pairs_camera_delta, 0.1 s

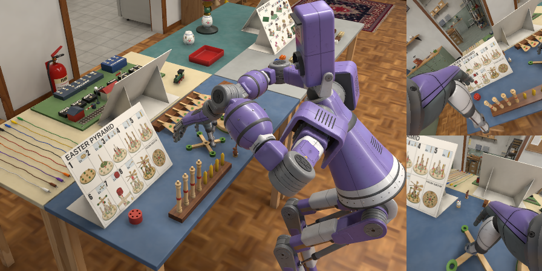R 3 -19 1875, -20 93 31, -87 -32 38, 31, tips 15 15 125, 15 79 126, 6 44 74, -10 40 66. L -23 13 1405, 0 82 58, 91 23 -33, 96, tips 15 12 123, 21 -106 124, 4 -106 125, -13 -107 122. Base. Camera 1167, 0 -81 -58

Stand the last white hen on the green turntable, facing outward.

R: position x=-1 y=+0 z=+0 rotation rx=+0.0 ry=+0.0 rz=+0.0 grip=+1 thumb thumb_x=+0 thumb_y=+0 thumb_z=+0 middle middle_x=+0 middle_y=+0 middle_z=+0 ring ring_x=+0 ring_y=+0 ring_z=+0 | L: position x=-1 y=+0 z=+0 rotation rx=+0.1 ry=+0.0 rz=+0.0 | base forward=+16 left=+30 turn_left=-2.9
